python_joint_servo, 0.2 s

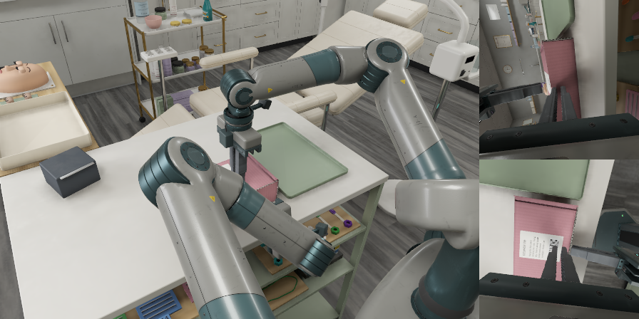R joints 125 29 -110 100 -61 83 -14, 577 -133 969, 0 0 -100, -98 21 0, 10. L joints 116 -11 -118 133 34 -106 51, 530 -115 920, 95 -20 -25, -24 5 -97, 10. Torso joints 524. Base. Camera 45 390 1597, 57 -56 -60, -70 -71 1
right.servo_j([2.178, 0.506, -1.928, 1.743, -1.064, 1.454, -0.251])
right.gripper.move(0.010)
left.servo_j([2.022, -0.193, -2.061, 2.327, 0.588, -1.857, 0.889])
left.gripper.move(0.010)
torso.move(0.524)
base.move(0.000, 0.000, 0.000)

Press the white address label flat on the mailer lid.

right.servo_j([2.233, 0.603, -1.915, 1.754, -1.038, 1.538, -0.314])
right.gripper.move(0.020)
left.servo_j([2.056, -0.156, -2.024, 2.426, 0.626, -1.904, 0.908])
left.gripper.move(0.032)
